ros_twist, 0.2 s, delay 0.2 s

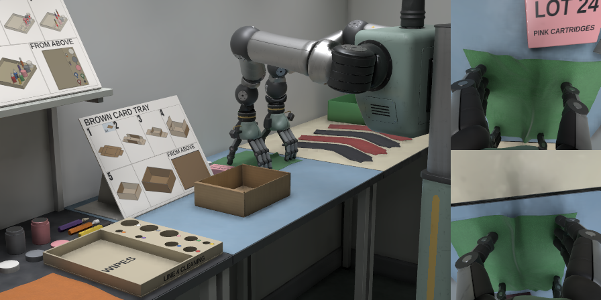R 634 -90 20, -1 0 -100, -99 -17 1, 98, tips 0 -59 145, 23 57 147, 0 57 147, -23 57 147. L 612 74 20, -1 0 -100, 99 17 -1, 126, tips 0 72 146, 23 -73 147, 0 -73 147, -23 -74 147. Base. Camera -1010 1658 646, 71 -65 -25, -68 -74 -1

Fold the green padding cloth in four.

right_twist: {linear: {x: 0.005, y: -0.001, z: 0.018}, angular: {x: 0.00, y: 0.00, z: 0.00}}
right_gripper: {position: 0.093}
right_thumb: {thumb_x: 0.000, thumb_y: 0.023, thumb_z: 0.000}
right_index: {index_x: 0.000, index_y: -0.012, index_z: 0.000}
right_middle: {middle_x: 0.000, middle_y: -0.012, middle_z: 0.000}
right_ring: {ring_x: 0.000, ring_y: -0.008, ring_z: 0.000}
left_twist: {linear: {x: 0.002, y: 0.002, z: 0.019}, angular: {x: 0.00, y: 0.00, z: 0.00}}
left_gripper: {position: 0.125}
left_thumb: {thumb_x: 0.000, thumb_y: -0.005, thumb_z: 0.000}
left_index: {index_x: 0.000, index_y: 0.009, index_z: 0.003}
left_middle: {middle_x: 0.000, middle_y: 0.009, middle_z: 0.003}
left_ring: {ring_x: 0.000, ring_y: 0.011, ring_z: 0.003}
cmd_vel: {linear: {x: 0.000, y: 0.000}, angular: {z: 0.00}}
